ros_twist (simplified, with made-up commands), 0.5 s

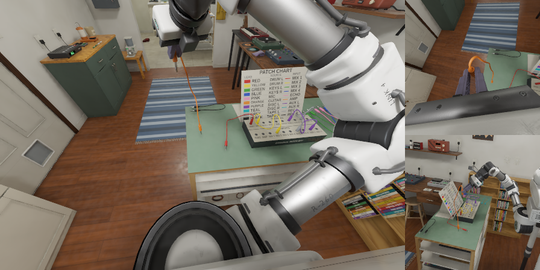R 668 15 1231, 65 29 -71, 40 -91 0, 12. Base. Camera 248 -10 1357, 66 -8 -75, -12 -99 0

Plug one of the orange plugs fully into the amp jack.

twist: {linear: {x: 0.000, y: 0.000, z: 0.000}, angular: {x: 0.00, y: 0.00, z: 0.00}}
gripper: {position: 0.000}
cmd_vel: {linear: {x: 0.000, y: 0.000}, angular: {z: 0.000}}
